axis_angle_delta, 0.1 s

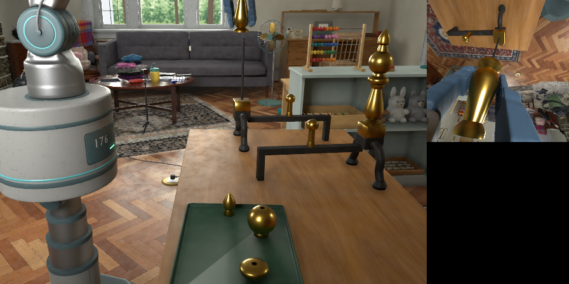R 475 268 392, -3 53 -85, -100 -4 1, 44. Base. Camera 765 -894 439, -28 90 -34, 96 29 0

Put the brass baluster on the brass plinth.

position: -0.1 3.6 1.0; rotation: 0.63 -0.20 0.75 0.9; gripper: 3.4
base: 0.0 0.0 0.0
